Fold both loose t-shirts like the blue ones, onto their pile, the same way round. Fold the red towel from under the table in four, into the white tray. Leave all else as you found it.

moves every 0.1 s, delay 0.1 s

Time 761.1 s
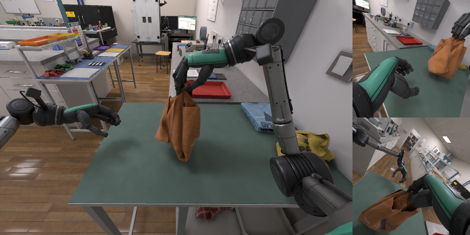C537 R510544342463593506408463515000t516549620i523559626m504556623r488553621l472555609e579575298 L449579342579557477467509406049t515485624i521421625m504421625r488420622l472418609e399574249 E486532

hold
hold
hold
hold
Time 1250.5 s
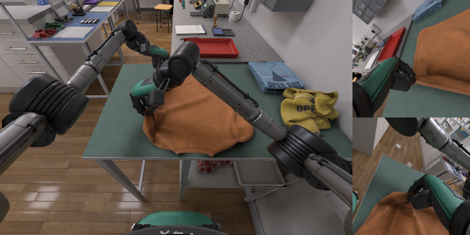C551 R483583326497600501406497533000t516543622i520558625m504556624r488554622l472555609e575574288 L488591394506600504417507445000t517456622i521443625m504446623r488449622l472446609e444550301 E500545

R517495500 L509497499
R518496500 L509498499
R519496499 L510498499
R519497499 L510498500501499499500
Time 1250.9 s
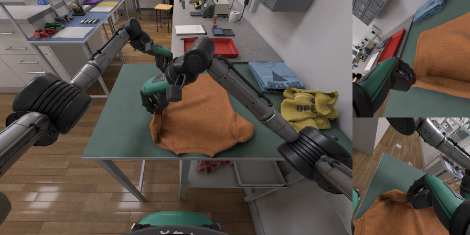C551 R490581326497600501406497533000t516543622i520558625m504556624r488554622l472555609e581573286 L492590394506600504417507445000t517456622i521443625m504446623r488449622l472446609e446549301 E500545

R519499500 L509499500
R518500500 L509500500
R518500499500499500500 L510500500
R519501499 L510500499
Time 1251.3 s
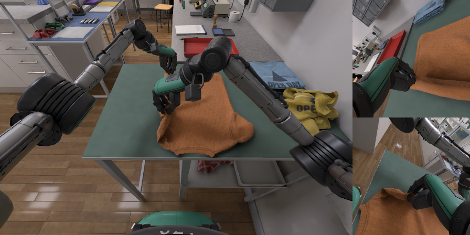C551 R499581326496600501405496532000t516543622i520559625m504556624r488554622l472555609e588573283 L496590394507600505417508445000t517456622i521443625m504446623r488449622l472446609e448549301 E500545

R519503500 L509500499
R517503500 L508501500
R516504500 L508502500500499499500
R516505500 L508502500
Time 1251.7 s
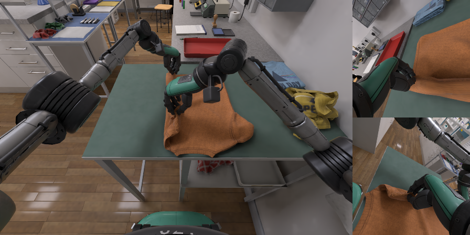C551 R505582326496600501405496532000t516543622i520559625m504556624r488554622l472555609e592574280 L500591394507600505417509444000t517456622i521443625m504446623r488449622l472446609e450549301 E500545

R516506499 L508502500
R515506499500499499500 L507502500501500500500
R513507500 L507503499
R512508500 L506503499
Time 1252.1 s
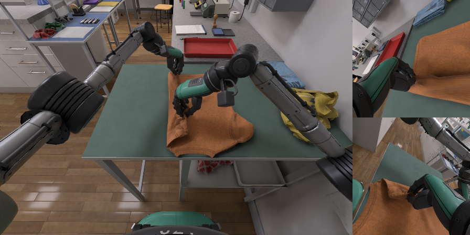C551 R513585326497600501405497531000t516543622i520559625m504556624r488554622l472555609e598574275 L503592394508600506418509444000t517456622i521443625m504446623r488449622l472446609e452549301 E500545

R511509499 L505503500
R510509499 L504503500500499499500
R508509499 L504503500
R506509500 L503503500
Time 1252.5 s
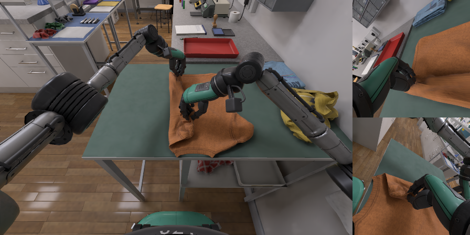C551 R517589325497600501405497531000t516543622i520559625m504556624r488554622l472555609e601574272 L505594394508599506418510443000t517456622i521443625m504446623r488449622l472446609e453549301 E500545

R503506500 L502502500
hold
hold
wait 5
R500502499 L502501500
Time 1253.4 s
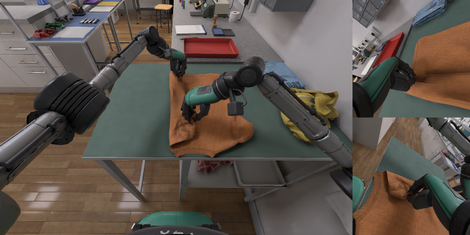C551 R518591326497600501405497531000t516543622i520559625m504556624r488554622l472555609e602575270 L506594394508599506418510443000t517456622i521443625m504446623r488449622l472446609e454549301 E500545

R501505499 L504502500
R502507500 L505503500
R502507500 L505503500
R502507500 L505503500
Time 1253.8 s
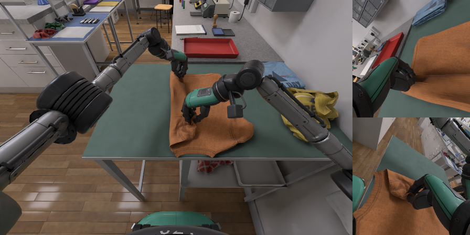C551 R518593325497600501405497531000t516543622i520559625m504556624r488554622l472555609e603575269 L508596394508599506418510443000t517456622i521443625m504446623r488449622l472446609e457548301 E500545

R502506500500499500500 L504503500501499500500
L502502500
hold
hold
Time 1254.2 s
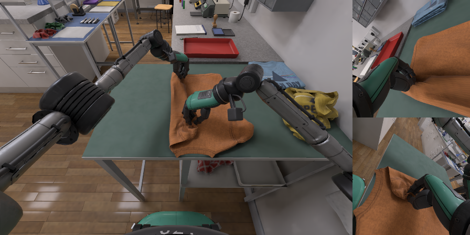C551 R519595325497600501405497531000t516543622i520559625m504556624r488554622l472555609e603576268 L509597395508599507419510442000t517456622i521443625m504446624r488449622l472446609e457549301 E500545

hold
hold
hold
L501499500
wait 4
Rt501513495i500490497l500501500 Lt501486494i499513495r500499500
Rt501503498i500496498m500502500r500505500l500505500 Lt500496498i499505498m500497501r500494500l499494500
Rt500490502i500504500m500508501r500511500l500509500 Lt499510502i500495500m500490502r500491500l500490500
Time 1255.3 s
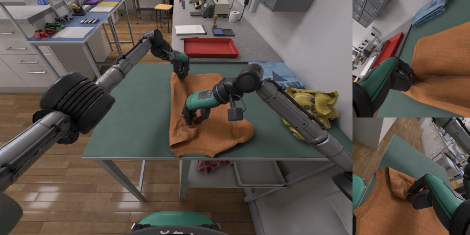C551 R519595325497600501405497531000t516544622i520559625m504556624r488554622l472556609e603576268 L509597395508599507419511442000t517456622i521443625m504446623r488448622l472446609e458548301 E500545

Rt499483502i500508500m500511501r500509499l500512500 Lt498517502i500490500m500488501r500486500l499487500
Rt499482503i501510501r500508500l500510500 Lt499518503i500489501m500490501l500493500
Rt499490502i501506501r500505500 Lt499510501i500494500r500493500l501493500
Rt500497501r500504500 Ll501496500
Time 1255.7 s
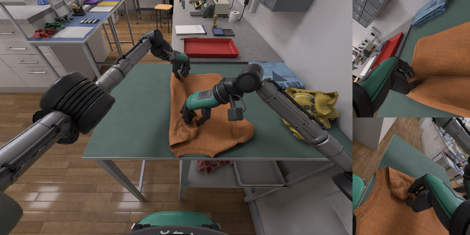C551 R519595325497600501405497531025t515527624i521567625m504567625r487565622l472569609e603576268 L509597395508599507419511442024t515472624i521433626m504433625r488434622l472434609e458548301 E500545

hold
Ri500499500
R500499500 L500498499e497498502
R501497500t500498500i500501500m500502501r500502500l500502500 L500496499t500502500i500498500m500498500r500498500l500498500e496496503
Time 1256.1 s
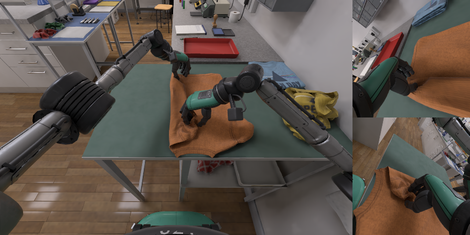C551 R519595325497600501405497531026t515526625i521568626m504567625r487568621l472570609e603576268 L509597395508599507419511442026t515474624i521433625m504432625r488432622l473430609e458548301 E500545

R503495499 L502494500e499494502
R506493499m500502500 L504492500e502494502
R507493500 L505491500e502495501
R507490503501501501500t500497500i500503500m500503500r500503500l500503500 L505489497t500503500i500497500m500497500r500497500l500497500e496499502
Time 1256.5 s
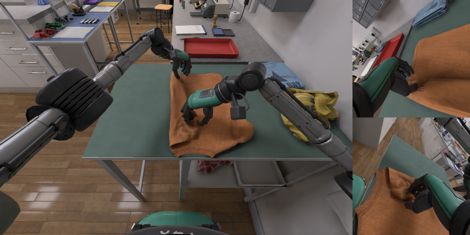C551 R521593325497600501405497531030t515524625i521569626m504569625r487570621l472572609e605574268 L510594395508599507419511442030t515475624i521431625m504430626r488431622l473429609e457546301 E500545

R506484508501504502500 L504484491e483506502
R505478513501507502500 L504480486t500503500r500497500l500497500e475507501
R505477515501508503500 L504478484e478505500
R505477515501508503500 L504477484
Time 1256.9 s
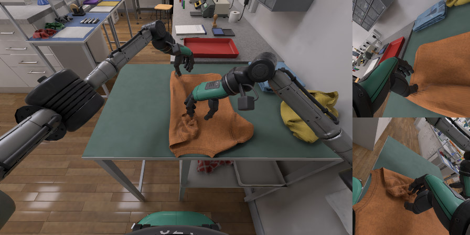C551 R523587329495600502407495536035t515522625i521571626m504572626r487572621l472574609e605573269 L512587391508599507419511442035t515478624i521428625m504428626r488428622l473426609e450548302 E500545

R506477515501508503500 L504477484
R505480512501506502500 L504482486
R502489506501503501500 L502490493
hold
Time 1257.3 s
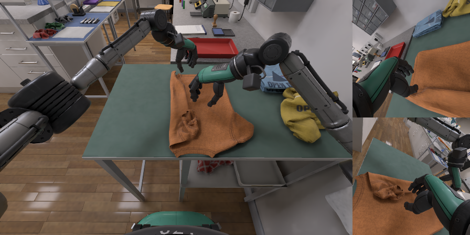C551 R525577335491599504412490546035t515522625i521572626m504572626r487573621l472575609e605570272 L514578385508599507419511442036t515479624i521428625m504428626r488427622l473425609e443548301 E500545

hold
hold
R486506496499500499500t500507500i500494500m500495500r500496500l500496500 L489505507501500498500t500495500i500504500m500505500r500505500l500504500
R472512492499499498500t500512500i500489500m500489500r500490500l500490500 L477510514502500496500t500490500i500509500m500511500r500511500l500509500
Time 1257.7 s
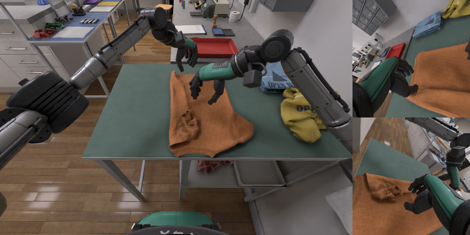C551 R525576335491599505412490546035t515522625i521572626m504572626r487573621l472575609e605570272 L514578384508599507419511442036t515479624i521428625m504428626r488427622l473425609e443548301 E500545

R465514491499498497500t500513500i500488500m500487500r500488500l500488500 L472513516503499495500t500488500i500511500m500513500r500513500l500511500
R465513491499498497500t501507498i499496499m500498499r500492500l501492500 L472512516503499495500t501499500i500501500m500501500r500506500l500506500
R467513491499499497500t500501499i499497499m500498499r500499500l501498500 L473512516503499496500t501492498i500504499m501502499r500504499l500506500
R470513491499499497500t500503499i500497499m500498499r500498500l500498500 L476512514503499496500t500498500i500504500m500503500
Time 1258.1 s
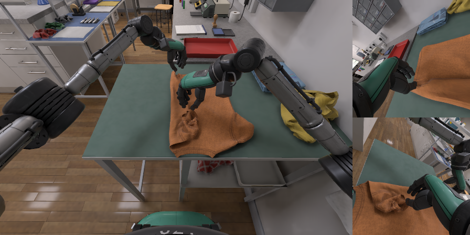C551 R512582332495600503411494545011t515534624i521560626m504561626r487561622l472563610e597573277 L504583391515598511420518442016t515469624i521437625m504439626r487439622l473435609e440552300 E500545

R482513494t501510497i500493498m500494499 L486511509i500504501m500505500r500502500
R494512498t502518494i500490497m500494498 L495510503t500499501i500503500
R501511499t500496501i500503501m500501501 L501509499t501494499i500503499m500502499
R502511499t500498501i500501501m500501501 L501509499t500499500i500502500m500501500
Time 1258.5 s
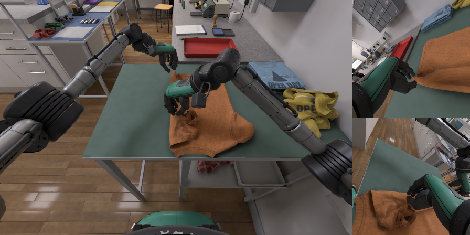C551 R504588330498600502410497544000t516543621i521554623m504557624r487559622l472561610e592575279 L497588395518597513422523442011t515466624i521440626m504441626r487441622l472439610e439553299 E500545

R501511499t499492503i500503501 L500509500
R501511500t500499500i500499500 L500509500m500499500
R506508500t499497501i500502500 L503507500
R511503501t500498501i500501501 L506504500
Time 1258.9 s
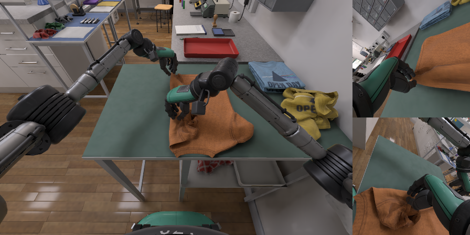C551 R504593329497600502410497544005t515537623i521557625m504558625r487559622l472561610e593577276 L497592395518597513422522442008t515465624i521442626m504442625r488441622l472439609e440555299 E500545

R513500501 L507503499
R513500500 L507503499t500499500
R513501500 L506503500
R513501500 L506503500
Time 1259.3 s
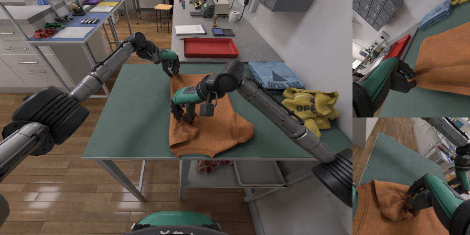C551 R509594330497600502410497544008t515535624i521558626m504558625r487559622l472561610e596576274 L500594395518597513421522442008t515465624i521442626m504441625r488441622l472439609e441555299 E500545

R513501501 L507503500
R513501501 L508503499
R514501500 L509502500
R514501500 L510501500
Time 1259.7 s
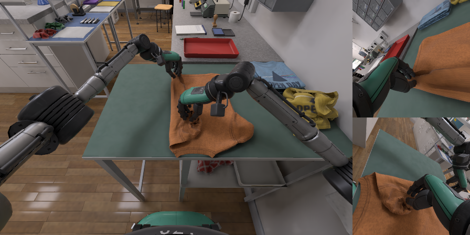C551 R516594330497600502410497544008t515535624i521558626m504558625r487559622l472561610e602575270 L503595395518597513422522442008t515464624i521442626m504441625r488441622l472439609e445555299 E500545

R514501500 L511500500t500501500
R514501500 L511501500
R514502500 L511501500
R514502500 L512500499
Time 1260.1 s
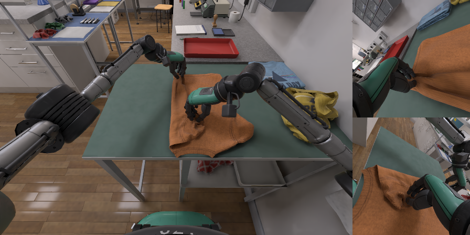C551 R521595330497600502410497544008t515535624i521558626m504558625r487559622l472561610e605574268 L507596395518598513422522442008t515465624i521442626m504441625r488441622l472439609e448555300 E500545

R514501500 L511500500
R514500501t500498500i500503500m500503501r500502500l500502500 L511499499t500502500i500497500m500497500r500497500l500497500
R510492506500502501500t500492500i500508500m500508501r500508500l501507500 L508492497t500508500i500491500m500492500r500492500l500493500
R505484512500504501500t500489500i500511500m500511500r500509500l500510500 L505485494t500510500i500489500m500490500r500491500l500490500
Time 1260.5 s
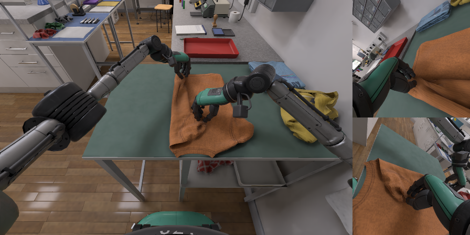C551 R527596330497600502410497544008t515535624i521559626m504558625r487560622l472561610e608573265 L512596395518597513422522442010t515466624i521442626m504441625r487440622l472439610e451554300 E500545

R502481514500504501500r500508500 L503481493r500492500e487498501
R502481514501504501500 L503480493r500496500e488496501
R502480514501505501500 L503479493e490496501
R503481512501504501500 L504481493
